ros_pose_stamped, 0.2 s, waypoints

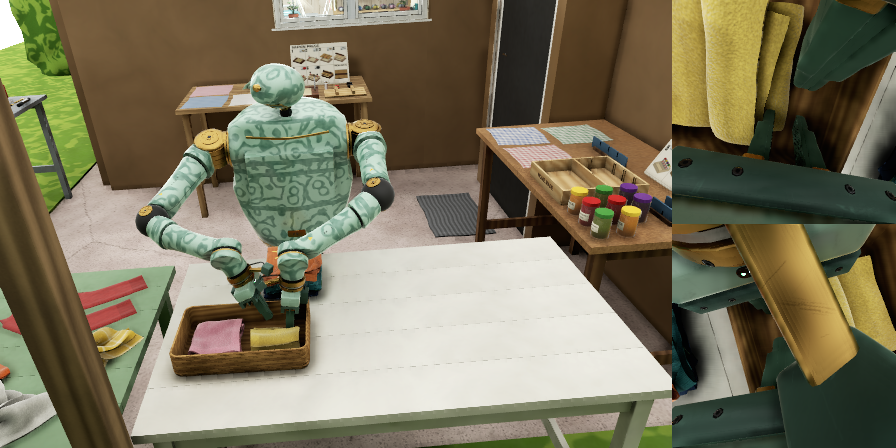R 520 -80 858, 8 41 -91, 100 -8 6, 0. L 530 -22 828, 4 -13 -99, -100 4 -5, 23. Base. Camera 1639 85 1736, -88 3 -48, 6 100 -5
right_pose: {position: {x: 0.5195, y: -0.0802, z: 0.8579}, orientation: {x: -0.714, y: -0.666, z: -0.175, w: 0.124}}
right_gripper: {position: 0.0000}
left_pose: {position: {x: 0.5296, y: -0.0216, z: 0.8283}, orientation: {x: 0.689, y: -0.722, z: 0.061, w: 0.028}}
left_gripper: {position: 0.0227}
base: {forward: 0.0000, left: 0.0000, turn_left: 0.000}

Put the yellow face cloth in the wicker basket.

right_pose: {position: {x: 0.5173, y: -0.0751, z: 0.8570}, orientation: {x: -0.712, y: -0.660, z: -0.194, w: 0.142}}
left_pose: {position: {x: 0.5253, y: -0.0218, z: 0.8262}, orientation: {x: 0.688, y: -0.723, z: 0.056, w: 0.032}}
left_gripper: {position: 0.0224}
base: {forward: 0.0000, left: -0.0006, turn_left: 0.000}
